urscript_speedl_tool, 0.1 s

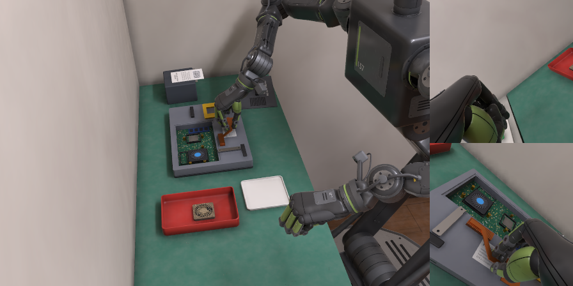R -28 922 1328, -1 100 -1, -99 -1 -15, 5, tips 15 33 126, 24 53 127, 7 53 126, -10 40 67, -21 39 59. L 96 791 744, -42 91 2, 91 42 -2, 0, tips 22 -44 81, 17 -48 125, 6 -44 74, -10 -40 66, -22 -39 60. Base. Camera 1769, -5 60 80, 100 8 0

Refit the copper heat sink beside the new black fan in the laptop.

speedl(in_tool([0.000, 0.000, 0.000, 0.00, 0.00, 0.00]), a=5) # right
rq_move(255) # right
set_thumb([0.010, 0.061, -0.026]) # right
set_index([-0.009, -0.027, -0.012]) # right
set_middle([0.001, -0.035, -0.017]) # right
set_ring([0.001, -0.003, -0.029]) # right
set_little([0.006, 0.000, -0.016]) # right
speedl(in_tool([0.000, 0.000, 0.000, 0.00, 0.00, 0.00]), a=5) # left
rq_move(255) # left
set_thumb([0.000, 0.000, 0.000]) # left
set_index([0.000, 0.000, 0.000]) # left
set_middle([0.000, 0.000, 0.000]) # left
set_ring([0.000, 0.000, 0.000]) # left
set_little([0.000, 0.000, 0.000]) # left
set_base([0.000, 0.000, 0.00])
